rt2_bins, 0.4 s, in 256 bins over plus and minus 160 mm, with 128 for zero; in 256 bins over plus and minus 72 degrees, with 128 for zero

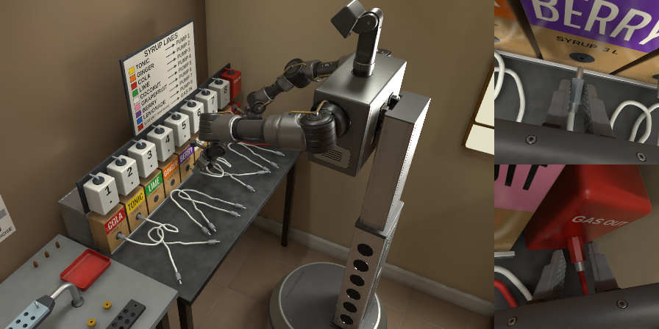R 715 -334 60, 64 -50 -59, 6 -73 68, 29. L 659 113 66, 56 4 -83, 8 -100 0, 17. Camera -325 1288 1295, 41 -67 -62, -84 -53 1

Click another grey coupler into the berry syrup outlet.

0 128 128 128 128 128 128 188 136 129 128 128 127 128 255
